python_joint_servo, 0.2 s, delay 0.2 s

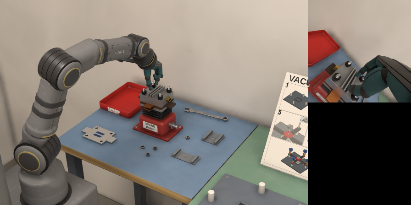R joints 71 17 67 101 -14 36 -3, 530 -62 1010, 0 1 -100, 100 3 0, 13, tips 13 21 104, 13 57 105, 6 37 62. Torso joints 489. Camera -676 -940 1847, 69 50 -52, 57 -82 -4
arm.servo_j([1.235, 0.293, 1.173, 1.759, -0.239, 0.637, -0.052])
arm.gripper.move(0.013)
arm.move_thumb(0.013, 0.021, 0.104)
arm.move_index(0.013, 0.057, 0.105)
arm.move_middle(0.006, 0.037, 0.062)
torso.move(0.489)

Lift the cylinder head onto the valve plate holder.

arm.servo_j([1.065, 0.346, 1.044, 1.708, -0.357, 0.628, 0.068])
